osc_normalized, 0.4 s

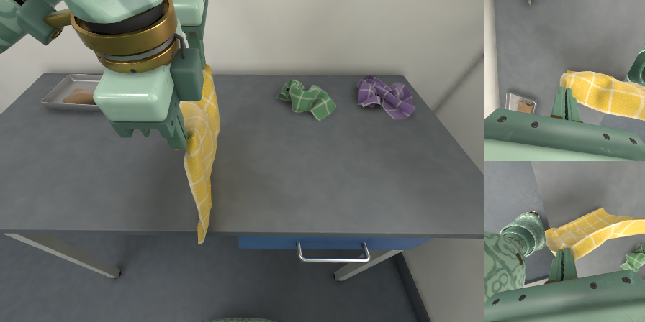R 359 83 1117, 14 0 -99, 99 -1 14, 2. L 568 81 1110, 14 0 -99, -99 0 -14, 2. Base. Head 0 52. Camera 159 0 1322, 62 0 -79, 0 -100 0

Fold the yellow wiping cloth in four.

[-0.005, 0.259, 0.289, 0.006, -0.106, 0.004, 1.00, -0.001, 0.260, 0.285, 0.007, -0.115, -0.001, 1.00, 0.000, 0.000, 0.000, 0.000, 0.000]
